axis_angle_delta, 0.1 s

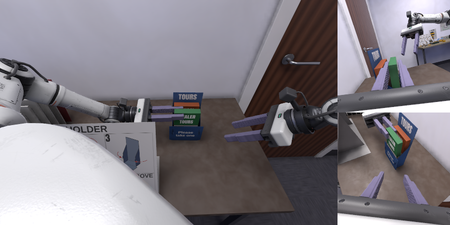R 521 91 928, -4 67 -74, 100 7 0, 60. L 472 279 931, 63 -78 7, -77 -63 -10, 26. Base. Head 40 45. Camera 132 52 1341, 54 45 -71, 64 -77 0

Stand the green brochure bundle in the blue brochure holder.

right position: 0.0 0.0 0.0; rotation: 0.03 -0.97 0.26 0.2
left position: -0.3 0.3 0.0; rotation: 0.59 0.81 0.06 0.1
base: 0.0 0.0 0.0
